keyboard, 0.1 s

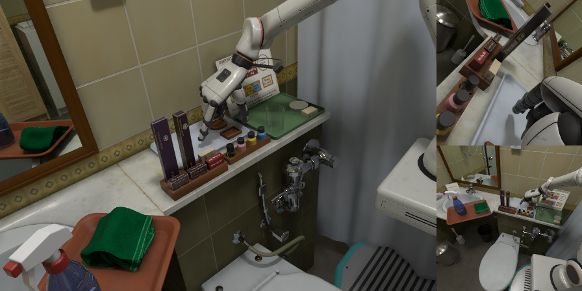R -45 535 911, -9 99 11, -84 -2 -54, 99, tips 21 -15 175, 21 147 177, 9 62 106, -14 57 94, -30 56 84. Base. Camera 577, -6 55 83, 99 12 0

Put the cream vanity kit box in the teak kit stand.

> a1 r1 s3 l1 x2 thumb 0 6 1 index 0 -3 1
